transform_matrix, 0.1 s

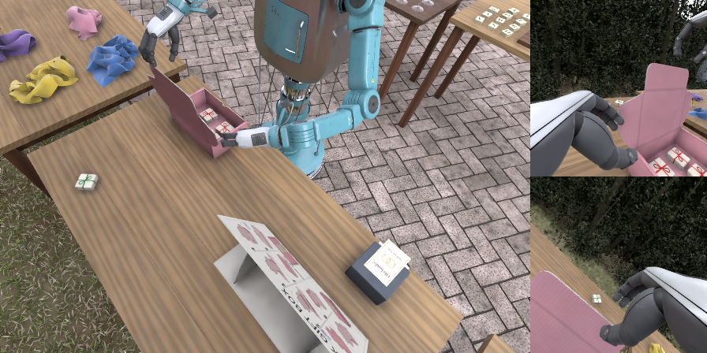R 604 -41 1117, 24 -1 -97, 97 -2 24, 43, tips 15 17 124, 21 76 125, 4 76 125. L 553 194 957, -6 -80 -59, -97 19 -16, 44, tips 15 -17 124, 21 -76 125, 4 -76 125. Base. Camera 948 681 1669, -42 -36 -83, -71 71 4
right matrix: 0.020 0.970 0.241 0.604 1.000 -0.019 -0.006 -0.041 -0.002 0.241 -0.971 1.117; gripper: 0.043; thumb: 0.015 0.017 0.124; index: 0.021 0.076 0.125; middle: 0.004 0.076 0.125
left matrix: -0.243 -0.968 -0.064 0.553 -0.562 0.194 -0.804 0.194 0.791 -0.159 -0.591 0.957; gripper: 0.044; thumb: 0.015 -0.017 0.124; index: 0.021 -0.076 0.125; middle: 0.004 -0.076 0.125
base: 0.000 0.000 0.000

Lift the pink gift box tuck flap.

right matrix: 0.020 0.970 0.241 0.604 1.000 -0.019 -0.007 -0.041 -0.002 0.241 -0.971 1.117; middle: 0.004 0.075 0.125
left matrix: -0.111 -0.994 0.003 0.573 -0.527 0.056 -0.848 0.198 0.842 -0.096 -0.530 0.972; index: 0.022 -0.076 0.125
